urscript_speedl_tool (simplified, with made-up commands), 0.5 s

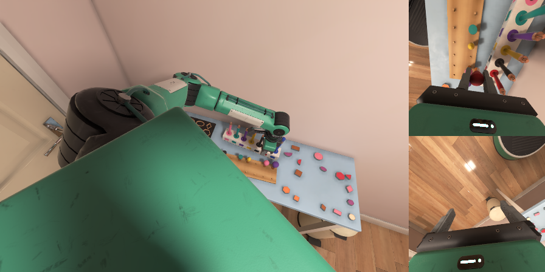R 623 609 -293, 0 100 0, -62 0 79, 110. L 278 743 400, -1 100 1, 31 0 95, 28. Base. Head 52 57. Camera 864, 0 84 54, 100 0 0

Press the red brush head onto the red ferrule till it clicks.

right: speedl(in_tool([-0.001, -0.001, 0.001, 0.00, 0.00, 0.00]), a=5)
right: rq_move(0)
left: speedl(in_tool([-0.055, 0.120, -0.106, 0.00, 0.00, 0.21]), a=5)
left: rq_move(252)
set_base([0.000, 0.000, 0.000])
set_head([0.00, 0.00])
